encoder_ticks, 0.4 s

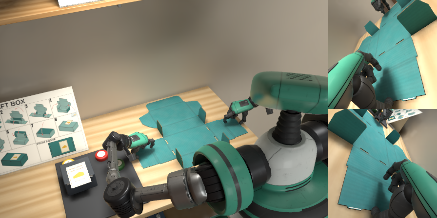R joints 41 50 -43 82 104 -57 -71, 534 -207 879, 17 20 -96, 26 93 25, 43, tips 14 6 118, 15 86 118, 6 44 75, -10 40 67, -21 39 60. L joints 49 55 -54 75 117 -57 -83, 539 253 878, 18 -21 -96, -23 94 -25, 43, tips 14 -7 117, 15 -86 119, 6 -44 74, -10 -40 66, -21 -39 59. Torso joints 298. Base. Camera -448 554 1912, 73 -30 -61, -41 -91 -4
2519,2617,1560,2982,3228,1398,1237,43,14,6,118,15,86,118,6,44,75,-10,40,67,-21,39,60,2609,2675,1436,2904,3384,1394,1106,43,14,-7,117,15,-86,119,6,-44,74,-10,-40,66,-21,-39,59,298,0,0,2048

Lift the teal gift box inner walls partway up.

2531,2626,1566,3010,3226,1389,1271,39,15,10,117,15,86,118,6,43,75,-11,40,66,-21,39,59,2621,2689,1442,2937,3380,1389,1142,29,17,-10,117,15,-85,119,6,-44,74,-10,-39,66,-21,-39,59,298,0,0,2048
